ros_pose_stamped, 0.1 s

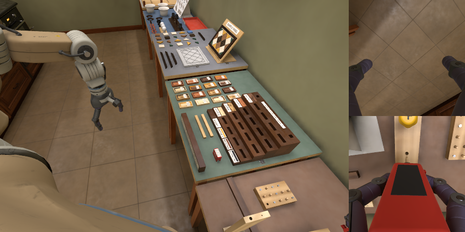R 417 -379 234, -1 0 -100, 77 63 0, 34, tips 0 -25 145, 0 26 146. L 344 509 300, 0 1 -100, -100 -2 0, 101, tips 0 59 146, 0 -59 147. Base. Camera 84 42 828, 57 35 -74, 52 -86 0
right_pose: {position: {x: 0.4166, y: -0.3794, z: 0.2338}, orientation: {x: -0.428, y: -0.904, z: 0.000, w: 0.003}}
right_gripper: {position: 0.0345}
right_thumb: {thumb_x: 0.0000, thumb_y: -0.0254, thumb_z: 0.1452}
right_index: {index_x: 0.0000, index_y: 0.0257, index_z: 0.1460}
left_pose: {position: {x: 0.3442, y: 0.5088, z: 0.3004}, orientation: {x: -0.713, y: 0.701, z: 0.002, w: 0.003}}
left_gripper: {position: 0.1014}
left_thumb: {thumb_x: 0.0000, thumb_y: 0.0593, thumb_z: 0.1461}
left_index: {index_x: 0.0000, index_y: -0.0586, index_z: 0.1467}
base: {forward: 0.0000, left: 0.0000, turn_left: 0.000}

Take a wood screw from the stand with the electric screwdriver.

right_pose: {position: {x: 0.4167, y: -0.3792, z: 0.2349}, orientation: {x: -0.428, y: -0.904, z: 0.000, w: 0.003}}
right_gripper: {position: 0.0200}
right_thumb: {thumb_x: 0.0000, thumb_y: 0.0133, thumb_z: 0.1244}
right_index: {index_x: 0.0000, index_y: -0.0282, index_z: 0.1100}
left_pose: {position: {x: 0.3438, y: 0.5090, z: 0.3003}, orientation: {x: -0.713, y: 0.701, z: 0.002, w: 0.002}}
left_gripper: {position: 0.1015}
left_thumb: {thumb_x: 0.0000, thumb_y: 0.0592, thumb_z: 0.1461}
left_index: {index_x: 0.0000, index_y: -0.0592, index_z: 0.1471}
base: {forward: 0.0032, left: -0.0033, turn_left: 0.037}
